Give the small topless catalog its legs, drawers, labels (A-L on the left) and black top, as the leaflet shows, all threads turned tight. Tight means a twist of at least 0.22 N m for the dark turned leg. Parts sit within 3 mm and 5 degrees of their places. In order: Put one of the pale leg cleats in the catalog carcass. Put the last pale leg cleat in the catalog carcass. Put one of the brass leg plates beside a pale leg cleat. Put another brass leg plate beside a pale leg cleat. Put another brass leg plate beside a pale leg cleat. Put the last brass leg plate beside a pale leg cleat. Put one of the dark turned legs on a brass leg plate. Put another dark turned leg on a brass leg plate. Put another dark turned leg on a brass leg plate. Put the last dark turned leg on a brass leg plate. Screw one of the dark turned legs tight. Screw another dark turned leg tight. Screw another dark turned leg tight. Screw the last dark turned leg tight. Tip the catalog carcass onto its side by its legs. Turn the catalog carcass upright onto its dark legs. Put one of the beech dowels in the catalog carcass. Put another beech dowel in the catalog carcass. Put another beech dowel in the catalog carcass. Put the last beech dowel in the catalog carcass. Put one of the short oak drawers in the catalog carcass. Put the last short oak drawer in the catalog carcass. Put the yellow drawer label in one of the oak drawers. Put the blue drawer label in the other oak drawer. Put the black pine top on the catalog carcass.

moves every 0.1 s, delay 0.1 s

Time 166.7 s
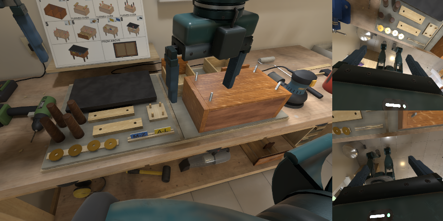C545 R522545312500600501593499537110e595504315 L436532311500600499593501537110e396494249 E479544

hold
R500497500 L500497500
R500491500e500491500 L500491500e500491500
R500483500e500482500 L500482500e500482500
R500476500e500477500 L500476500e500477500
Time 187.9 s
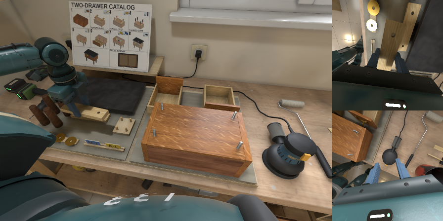C546 R611559322486595529590500544045e632525235 L432597349499600501529499596041e384535290 E526545

L548483493499515499500
L553486492499517499500
L555488492500517500500
L555489492500517500500
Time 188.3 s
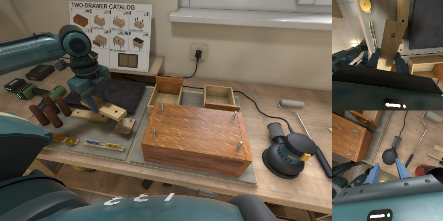C546 R611559322486595529590500544045e632525235 L450591346500600500548500588041e389539301 E526545

L555489492500518499500e532504538
L555489491500518499500e537502537
L555488491500517500500
L555489491500517500500
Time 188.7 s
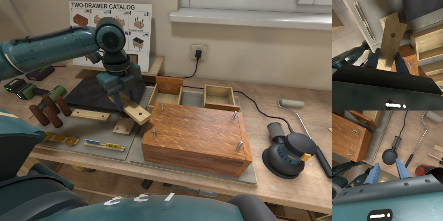C546 R611559322486595529590500544045e632525235 L476585342500600501571499570041e403541317 E526545

L555489492500518499500
L555489492500518499500
L555489491500517500500
L555489491500517500500e553488519
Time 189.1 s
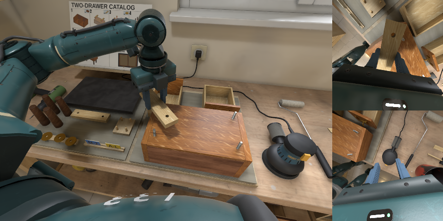C546 R611559322486595528590500544045e632525235 L500581338501600500587499550041e423543331 E526545

Re500497498 L554489491500517500500e551481514
L554488492500518499500e552485509
L555489491500518499500e554488505
L554490491500517499500
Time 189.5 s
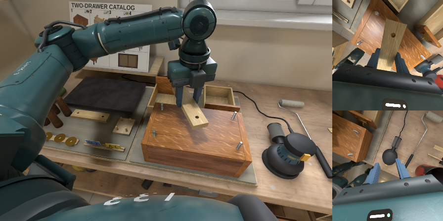C546 R611559322486595529590500544045e631524235 L523576335501600500597499525041e446537338 E526545

L555490492500517499500
L553493492500517499500
L548499492500516499500
L542506493501514499500
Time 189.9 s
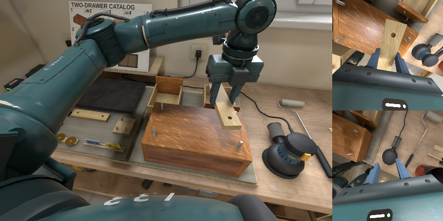C546 R610559322486595529590500544045e631524235 L546572331501600499600499500041e470533337 E526545

L534515495501511500500
L527523497500508500500
L517528498500506499500
L509529499
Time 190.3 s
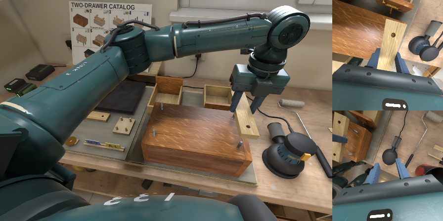C546 R610559322486595529590500544045e631524235 L560580329501600500599499485041e484536332 E526545

L504522499
L501511500500500500500e500501500
L500504500e501498500
hold
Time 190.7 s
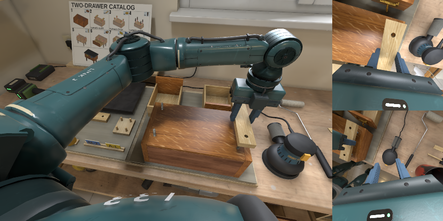C546 R611559322486595529590500544045e631524235 L561588329501600500599499483041e486540332 E526545

L500501500
hold
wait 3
L498500499
L496501498
